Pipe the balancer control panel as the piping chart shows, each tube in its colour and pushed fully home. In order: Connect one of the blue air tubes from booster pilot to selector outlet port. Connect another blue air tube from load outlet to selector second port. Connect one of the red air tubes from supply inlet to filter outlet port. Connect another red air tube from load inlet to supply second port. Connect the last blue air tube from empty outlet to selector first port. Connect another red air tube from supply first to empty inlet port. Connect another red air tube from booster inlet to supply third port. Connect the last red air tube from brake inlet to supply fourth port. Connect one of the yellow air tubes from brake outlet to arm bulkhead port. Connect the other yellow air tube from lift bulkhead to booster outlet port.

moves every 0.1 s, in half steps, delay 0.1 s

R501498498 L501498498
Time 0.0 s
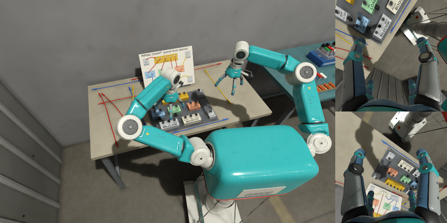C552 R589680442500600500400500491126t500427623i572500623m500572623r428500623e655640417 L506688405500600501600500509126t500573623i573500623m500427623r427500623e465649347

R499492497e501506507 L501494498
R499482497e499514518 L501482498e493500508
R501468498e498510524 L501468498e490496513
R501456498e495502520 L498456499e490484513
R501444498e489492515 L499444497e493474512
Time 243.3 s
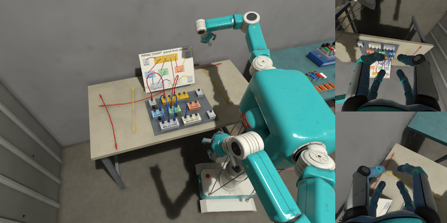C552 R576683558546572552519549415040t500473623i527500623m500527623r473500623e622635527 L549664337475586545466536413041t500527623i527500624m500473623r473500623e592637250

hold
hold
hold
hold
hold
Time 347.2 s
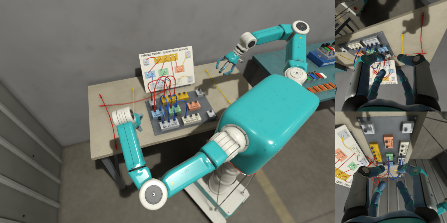C552 R585684477449585486461462416040t500473624i527500624m500527623r473500623e683634500 L464685373504587550428537442040t500527623i527500623m500473623r473500623e493669290

L507486380505504497500e553538440
L517486381504504495500e554538446
L521484382504504495500e557526448
L527484384505504497500e566502441
L533484384505504497500e577482434
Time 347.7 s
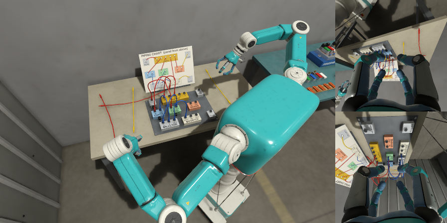C552 R585684477449585486461462416040t500473624i527500624m500527623r473500623e683634500 L468681342508584554426541447040t500527623i527500623m500473623r473500623e509676274

L540484385505504497500e584472435
L542482391505506497500e574480450
L535486412e554504470
L526488438503502497500e530510486
L514494468e516506493
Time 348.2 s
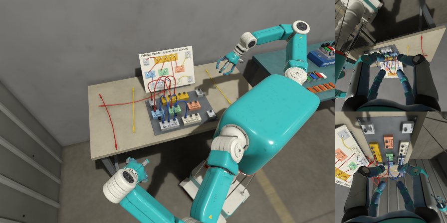C552 R585684477449585486461462416040t500473624i527500624m500527623r473500623e683634500 L477677317511581557425545451040t500527623i527500623m500473623r473500623e526674262

hold
hold
hold
hold
hold
B500500498
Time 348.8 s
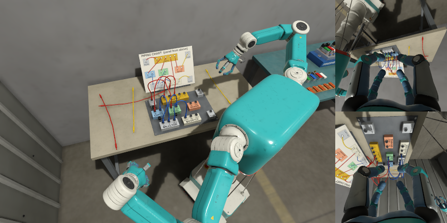C552 R585684477449585486461462416040t500473624i527500624m500527623r473500623e683634500 L478677316512581557425545451040t500527623i527500623m500473623r473500623e527674262

B500500493
B500500485
B500500478
L501498498 B500499473
R503498500 L500498500500502500500 B500499468
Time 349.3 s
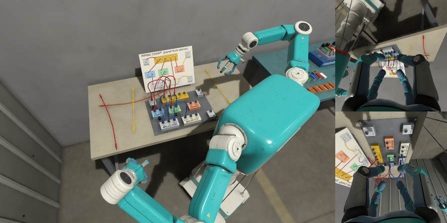C552 R589684477449585488457462418040t500473624i527500624m500527623r473500623e689634496 L475677321514581557423545454040t500527623i527500623m500473623r473500623e520674267

B500498462
B500498456
L500498500 B500497451
L500498500 B500496447
B500496442
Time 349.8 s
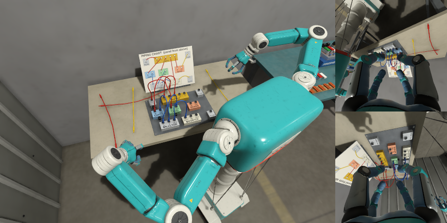C552 R604684480447585496446462425040t500473624i527500624m500527623r473500623e706634482 L468677342523581554417545467040t500527623i527500623m500473623r473500623e503674283

B500495437
B500494432
B499493429
R502498501 L501498503 B499492426
B499490422
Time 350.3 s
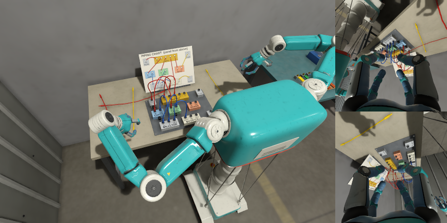C552 R627684479448585508430462439040t500473624i527500624m500527623r473500623e727634457 L462677377535581547412545487040t500527623i527500623m500473623r473500623e483674312

B499489419
B499488416
B499486413
B500485413
R502498500 B501483412
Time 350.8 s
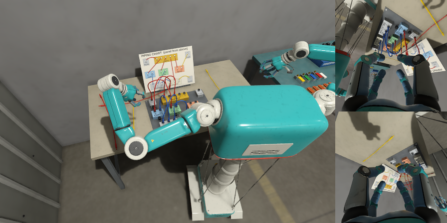C552 R654684471452585522415462462040t500473624i527500624m500527623r473500623e744634420 L467677421547581535412545513040t500527623i527500623m500473623r473500623e468674352

B502481411
B502480411
B503479411
B504478413
B503477417
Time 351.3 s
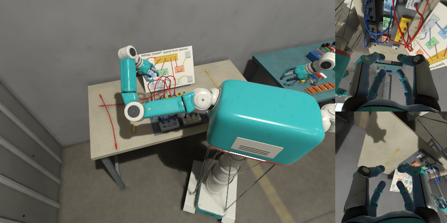C552 R681684453462585537408462491040t500473624i527500624m500527623r473500623e751634376 L488677465556581518421545541040t500527623i527500623m500473623r473500623e467674401

B503476421
B503474422
B503473429
B502472433
L499498498 B501471430
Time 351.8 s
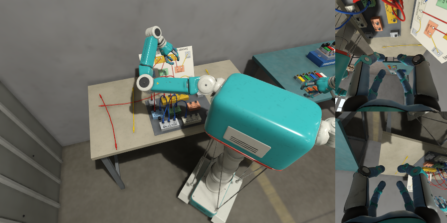C552 R701684431474585546409462519040t500473624i527500624m500527623r473500623e744634338 L520677500558581501436545562040t500527623i527500623m500473623r473500623e480674445

B501470433
B501468438
B500468442
B499467446
B499465449
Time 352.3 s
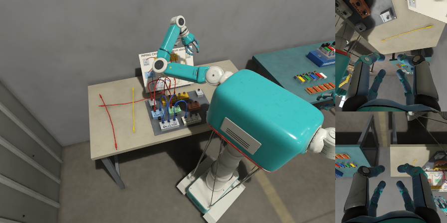C552 R711684410486585551417462541040t500473624i527500624m500527623r473500623e730634310 L553677521557581486453545576040t500527623i527500623m500473623r473500623e500674476

L498498499 B499464454
B498463460
B498463465
L496498500 B498461468
R499498502 L498498499 B497460475
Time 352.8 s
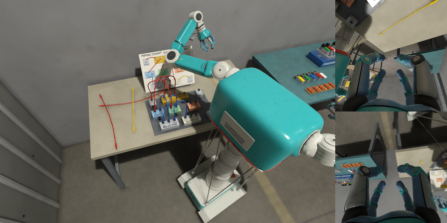C552 R715684394496585553425462554040t500473624i527500624m500527623r473500623e718634293 L578677531554581477467545583040t500527623i527500623m500473623r473500623e517674494

B497460482
B496459482
L496498500 B496459490
hold
B491458497
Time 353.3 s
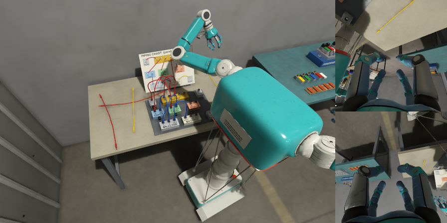C552 R716684390498585553428462558040t500473624i527500624m500527623r473500623e715634290 L586677533552581474471545584040t500527623i527500623m500473623r473500623e522674499

B482458497
L491496495 B471460481
B462462475
B453463475
B445464474
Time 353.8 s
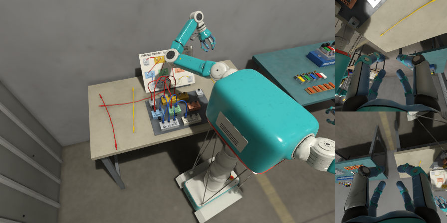C552 R706684388496585553426462555040t500473624i527500624m500527623r473500623e706634286 L570677526553581476468545583040t500527623i527500623m500473623r473500623e505674488

L496498498 B438465474
L495498497 B433466473
B429468472
B427469472
B425471471
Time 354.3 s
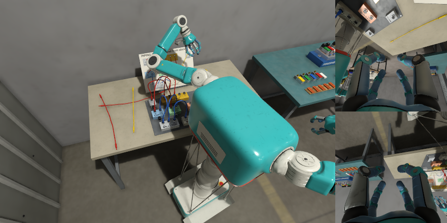C552 R677684372496585553426462555040t500473624i527500624m500527623r473500623e677634270 L542677511553581476468545583040t500527623i527500623m500473623r473500623e476674472

B426472470
B430474470
B434475470
B440476470
B447477470
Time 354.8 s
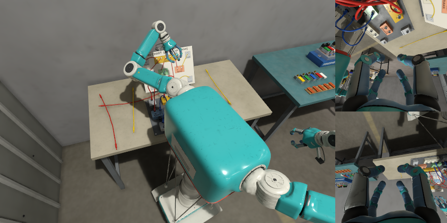C552 R647684355497585553426462556040t500473624i527500624m500527623r473500623e647634254 L512677494553581476469545583040t500527623i527500623m500473623r473500623e447674457

B455477470
B465478470
B476478470
hold
hold
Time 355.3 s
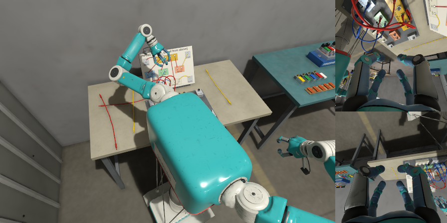C552 R632684346497585553426462556040t500473624i527500624m500527623r473500623e632634244 L498677486553581476469545584040t500527623i527500623m500473623r473500623e438674452

hold
R499498502 L497498501
hold
R494496499
hold
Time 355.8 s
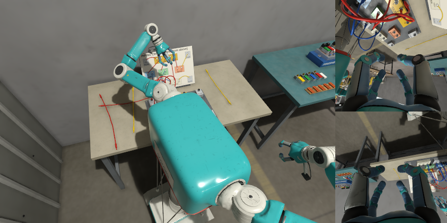C552 R633684342499585553429462560040t500473624i527500624m500527623r473500623e630634242 L505677488552581473473545585040t500527623i527500623m500473623r473500623e441674455

hold
hold
hold
B500500500 E501500
E514500
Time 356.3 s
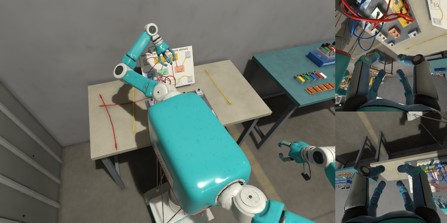C552 R633684342499585553429462560040t500473624i527500624m500527623r473500623e630634242 L505677488552581473473545585040t500527623i527500623m500473623r473500623e442674455

E541498
E574495
E606493
E629491
E641491
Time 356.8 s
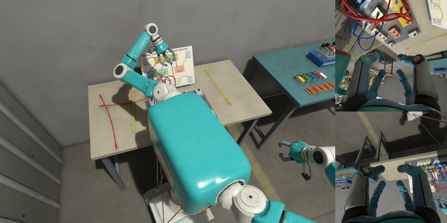C552 R633684342499585553429462560040t500473624i527500624m500527623r473500623e630634242 L505677488552581473473545585040t500527623i527500623m500473623r473500623e441674455

E639491
E622492
E594494
E558496
hold
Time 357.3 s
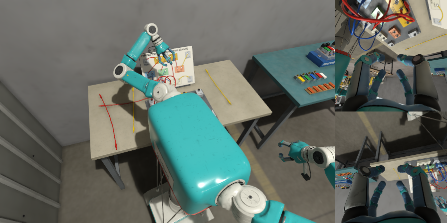C552 R633684342499585553429462560040t500473624i527500624m500527623r473500623e630634242 L505677488552581473473545585040t500527623i527500623m500473623r473500623e441674455

hold
hold
hold
hold
hold
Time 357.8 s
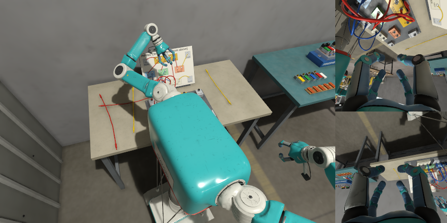C552 R633684342499585553429462560040t500473624i527500624m500527623r473500623e630634242 L505677488552581473473545585040t500527623i527500623m500473623r473500623e441674455

L485510513e494492495
L471522531e487482489
L458534546e491492491
L452542554e500504498
L452550554e504508504
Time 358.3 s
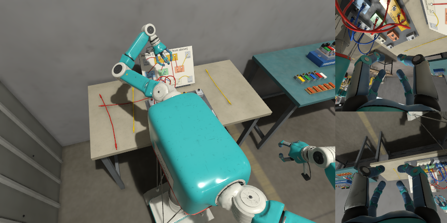C552 R633684342499585553429462560040t500473624i527500624m500527623r473500623e630634242 L499683495552581473473546585040t500527623i527500623m500473623r473500623e440672454

L454556552
L462566543
L473574532
L486582519
L497586508
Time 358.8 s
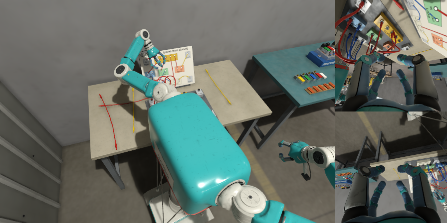C552 R633684342499585553429462560040t500473624i527500624m500527623r473500623e630634242 L490701507552581473473546585040t500527623i527500623m500473623r473500623e442678455

L504588500e501534488
L506584495
L504564496
L504538498
L502516498
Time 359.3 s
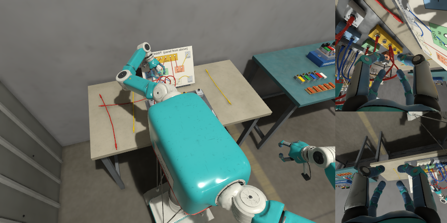C552 R633684342499585553429462560040t500473624i527500624m500527623r473500623e630634242 L491722507552581473473546585040t500527623i527500623m500473623r473500623e443686452

hold
L500498500
hold
L500500500t500497500i497500500m500503500r503500500
L510514495498502500500t500493497i489500496m500511496r511500496
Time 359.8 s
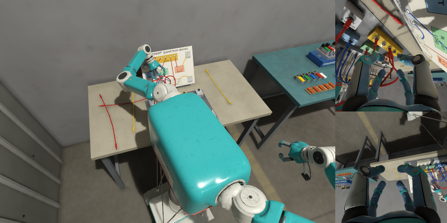C552 R633684342499585553429462560040t500473624i527500624m500527623r473500623e630634242 L491723507552581473473545585040t500527623i527500623m500473623r473500623e443686452

L519530492496504500500t500497500i497500500m500503500r503500500
L529544489496504500500t500492498i488500496m500512496r511500496
L537550485496504500500t500502502i503500502m500497502r497500502
L546546478496504500500
L552534475i506500502
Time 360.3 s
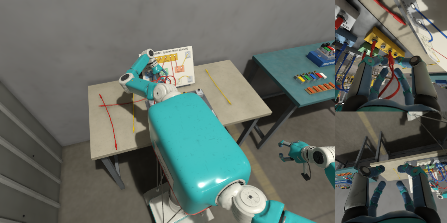C552 R633684342499585553429462560040t500473624i527500624m500527623r473500623e630634242 L498734504551580469476548584026t500521622i519500622m500481622r481500622e447693453

L542520480
L527506488500500500500
L511502493r499500500
hold
hold
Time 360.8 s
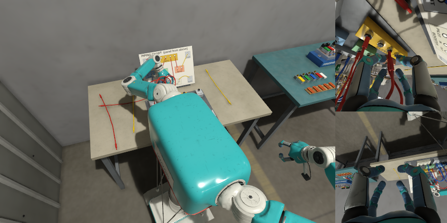C552 R633684342499585553429462560040t500473624i527500624m500527623r473500623e630634242 L506738500550580468476549584033t500524624i523500623m500477623r477500623e448695452

hold
L500498500t500494500i495500500m500505500r505500500
hold
L502498500t500494500i495500500m500506500r505500500
Lt500494500i495500500m500506500r506500500
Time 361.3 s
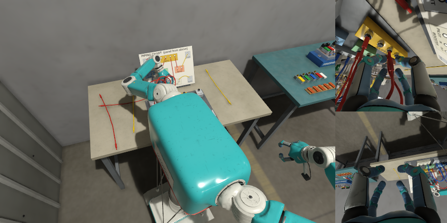C552 R633684342499585553429462560040t500473624i527500624m500527623r473500623e630634242 L506738501551580468476549584025t500519624i520500623m500480623r480500623e448695453

L500498500t500494500i495500500m500506500r506500500
Lt500494500i495500500m500506500r506500500
Lt500494500i494500500m500506500r506500500
Lt500494500i494500500m500506500r506500500
Lt500497499i494500499m500502499r506500499
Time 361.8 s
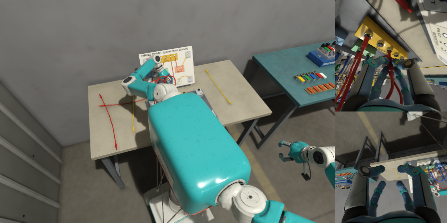C552 R633684342499585553429462560040t500473624i527500624m500527623r473500623e630634242 L507738501551580468476549584010t500510624i513500624m500487624r487500624e448695453

Lt500497498i497500498m500505497r504500498
Lt500487492i483500489m500521487r518500488
Lt500477484i470500477m500534474r531500475
Lt500472477i464500466m500539464r537500465
Li465500467m500539464r536500466
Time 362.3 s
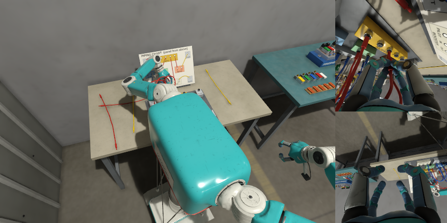C552 R633684342499585553429462560040t500473624i527500624m500527623r473500623e630634242 L507738501551580468476549584005t500507622i509500622m500489623r491500622e448695453

Lt500474479r535500467
hold
hold
hold
hold
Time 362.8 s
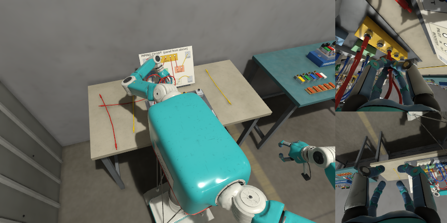C552 R633684342499585553429462560040t500473624i527500624m500527623r473500623e630634242 L507738501551580468476549584004t500506622i509500622m500489623r491500622e448695453

hold
hold
hold
hold
L500498498502508504500
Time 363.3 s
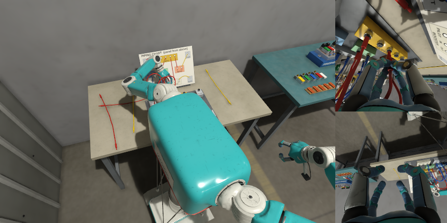C552 R633684342499585553429462560040t500473624i527500624m500527623r473500623e630634242 L507738501551580468476549584004t500506622i509500622m500489623r491500622e448695453

L500498498505516506500
L500498496507524507500
L497498494509528509500
L499498494511530509500
L499498494513530509500
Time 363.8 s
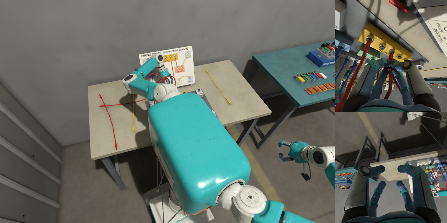C552 R633684342499585553429462560040t500473624i527500624m500527623r473500623e630634242 L506738500539585464489542590004t500506622i509500622m500489623r491500622e450692456

L499498492513530509500
L497498492513530507500
L499498492513532507500
L501500490512532505500
L501502488514530505500
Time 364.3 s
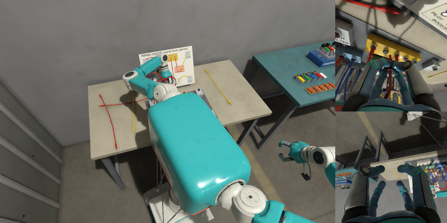C552 R633684342499585553429462560040t500473624i527500624m500527623r473500623e630634242 L506739497521592467516530594004t500506622i509500622m500489623r491500622e450689458

L502504482514530503500
L504508472514530501500
L505512463512526501500
L505510469508518501500
L502504480504510502500
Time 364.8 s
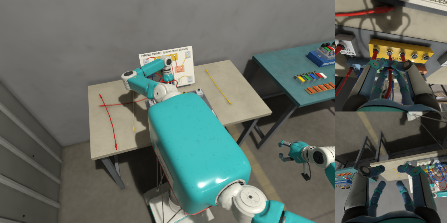C552 R633684342499585553429462560040t500473624i527500624m500527623r473500623e630634242 L507741491512596474537520591004t500506622i509500622m500489623r492500622e447688456

L501502492502504500500
hold
L500498500
hold
hold
L500504500498500498500
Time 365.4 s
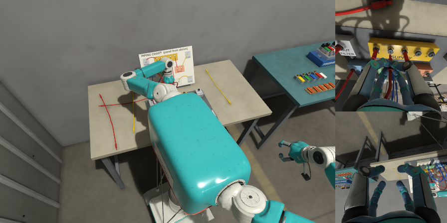C552 R633684342499585553429462560040t500473624i527500624m500527623r473500623e630634242 L507742490511596475540519590004t500506622i509500622m500489623r492500622e447688455

L500508500498500496500
L500510500
L498510500
L498510500
L500510498
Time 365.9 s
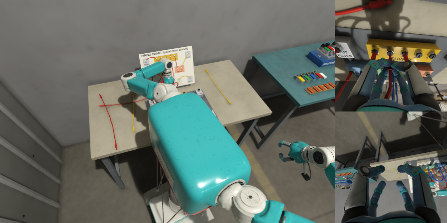C552 R633684342499585553429462560040t500473624i527500624m500527623r473500623e630634242 L507745490513596474540519590004t500506622i509500622m500489623r492500622e447690455

L500510498
L500510500
L500512500
L500514498
L500516498
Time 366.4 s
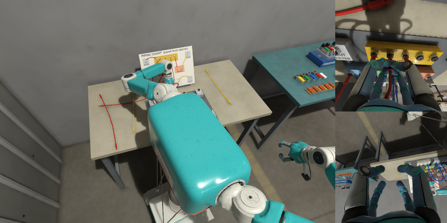C552 R633684342499585553429462560040t500473624i527500624m500527623r473500623e630634242 L507747490513596474540519590004t500506622i509500622m500489623r491500622e447691455

L500516498
L500520498
L500522498
L500524498
L500524498
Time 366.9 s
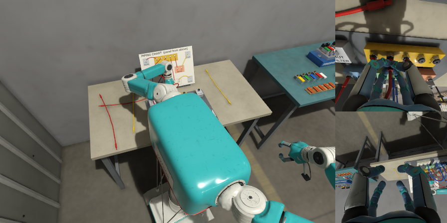C552 R633684342499585553429462560040t500473624i527500624m500527623r473500623e630634242 L507749490513596474540519590004t500506622i509500622m500489623r492500622e448692455

L500498500
hold
hold
hold
L500500498
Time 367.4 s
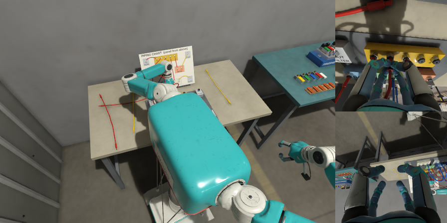C552 R633684342499585553429462560040t500473624i527500624m500527623r473500623e630634242 L507749490513596474540519590004t500506622i509500622m500489623r492500622e448692455

hold
E498500
E482501
E453503
E419505
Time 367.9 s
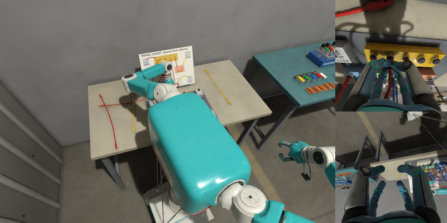C552 R633684342499585553429462560040t500473624i527500624m500527623r473500623e630634242 L507749490513596474540519590004t500506622i509500622m500488623r492500622e448692455

E388508
E367509
E359510
E364509
E382508
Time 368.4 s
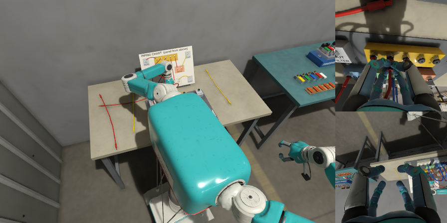C552 R633684342499585553429462560040t500473624i527500624m500527623r473500623e630634242 L507749490513596474540519590004t500506622i509500622m500488623r492500622e448692455

E412506
E448503
hold
hold
hold
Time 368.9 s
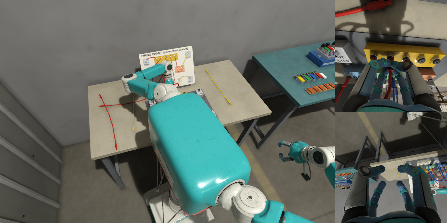C552 R633684342499585553429462560040t500473624i527500624m500527623r473500623e630634242 L507749490513596474540519590004t500506622i509500622m500488623r492500622e448692455

hold
hold
hold
L500498500
hold
